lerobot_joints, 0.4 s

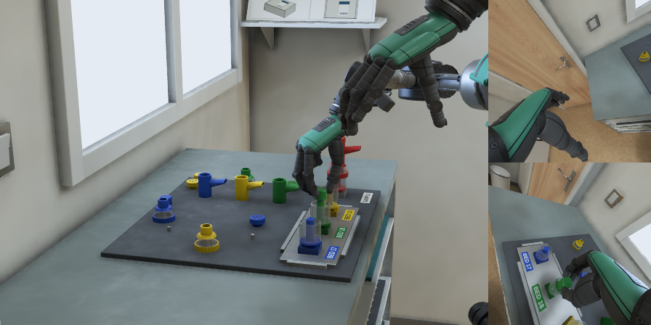R joints 74 72 -62 134 -115 71 -134, 433 -175 104, -1 3 -100, 96 29 0, 17, tips 15 30 124, 24 62 126, 6 63 125, -10 42 56, -22 41 51. L joints 110 68 -57 116 86 -104 46, 422 265 336, -1 0 -100, -100 -3 1, 96, tips 15 12 123, 21 -106 124, 4 -106 125, -13 -107 122, -28 -104 102. Torso joints 259. Base. Camera 678 1174 553, -7 -96 -28, -100 8 -2
{"right_j1.pos": 73.8, "right_j2.pos": 72.3, "right_j3.pos": -62.4, "right_j4.pos": 133.8, "right_j5.pos": -114.9, "right_j6.pos": 71.1, "right_j7.pos": -134.0, "right_grip.pos": 18, "right_thumb_x.pos": 14.7, "right_thumb_y.pos": 29.9, "right_thumb_z.pos": 124.2, "right_index_x.pos": 24.4, "right_index_y.pos": 61.9, "right_index_z.pos": 125.8, "right_middle_x.pos": 6.1, "right_middle_y.pos": 62.7, "right_middle_z.pos": 125.2, "right_ring_x.pos": -9.8, "right_ring_y.pos": 42.2, "right_ring_z.pos": 56.1, "right_little_x.pos": -22.0, "right_little_y.pos": 41.5, "right_little_z.pos": 51.3, "left_j1.pos": 109.6, "left_j2.pos": 68.1, "left_j3.pos": -57.3, "left_j4.pos": 116.0, "left_j5.pos": 86.5, "left_j6.pos": -104.4, "left_j7.pos": 46.4, "left_grip.pos": 100, "left_thumb_x.pos": 15.1, "left_thumb_y.pos": 12.0, "left_thumb_z.pos": 123.1, "left_index_x.pos": 21.1, "left_index_y.pos": -105.7, "left_index_z.pos": 124.2, "left_middle_x.pos": 4.0, "left_middle_y.pos": -106.2, "left_middle_z.pos": 125.3, "left_ring_x.pos": -12.5, "left_ring_y.pos": -106.9, "left_ring_z.pos": 121.6, "left_little_x.pos": -28.1, "left_little_y.pos": -104.4, "left_little_z.pos": 102.2, "t1.pos": 259.3, "forward.pos": 0.0, "left.pos": 0.0, "turn_left.pos": 0.0}

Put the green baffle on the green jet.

{"right_j1.pos": 72.0, "right_j2.pos": 72.5, "right_j3.pos": -63.5, "right_j4.pos": 133.9, "right_j5.pos": -117.4, "right_j6.pos": 69.3, "right_j7.pos": -133.4, "right_grip.pos": 2, "right_thumb_x.pos": 16.6, "right_thumb_y.pos": 42.6, "right_thumb_z.pos": 121.0, "right_index_x.pos": 23.0, "right_index_y.pos": 54.6, "right_index_z.pos": 123.7, "right_middle_x.pos": 5.9, "right_middle_y.pos": 57.3, "right_middle_z.pos": 123.3, "right_ring_x.pos": -9.9, "right_ring_y.pos": 41.5, "right_ring_z.pos": 56.2, "right_little_x.pos": -21.4, "right_little_y.pos": 40.6, "right_little_z.pos": 52.1, "left_j1.pos": 109.6, "left_j2.pos": 68.0, "left_j3.pos": -57.3, "left_j4.pos": 116.0, "left_j5.pos": 86.5, "left_j6.pos": -104.4, "left_j7.pos": 46.4, "left_grip.pos": 100, "left_thumb_x.pos": 15.1, "left_thumb_y.pos": 12.0, "left_thumb_z.pos": 123.1, "left_index_x.pos": 21.1, "left_index_y.pos": -105.7, "left_index_z.pos": 124.2, "left_middle_x.pos": 4.0, "left_middle_y.pos": -106.2, "left_middle_z.pos": 125.3, "left_ring_x.pos": -12.5, "left_ring_y.pos": -106.9, "left_ring_z.pos": 121.6, "left_little_x.pos": -28.1, "left_little_y.pos": -104.4, "left_little_z.pos": 102.2, "t1.pos": 259.3, "forward.pos": 0.1, "left.pos": 0.0, "turn_left.pos": 0.0}
